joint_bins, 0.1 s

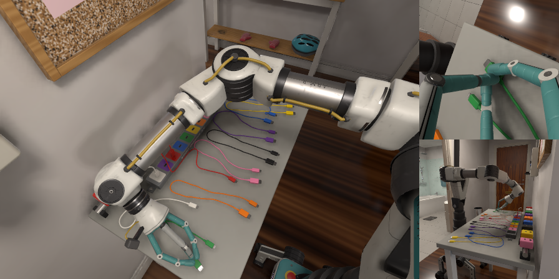R joints 97 5 -107 80 142 -83 73, 396 124 20, -72 12 -68, 67 -11 -73, 3, tips 0 9 194, 8 0 197, -8 0 197. Torso joints 277. Base. Camera 277 201 681, 32 -53 -79, -88 -47 -4

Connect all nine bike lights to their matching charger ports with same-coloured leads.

128 128 128 128 128 128 128 40 128 124 128 131 130 129 125 130 129 128 128 128 128
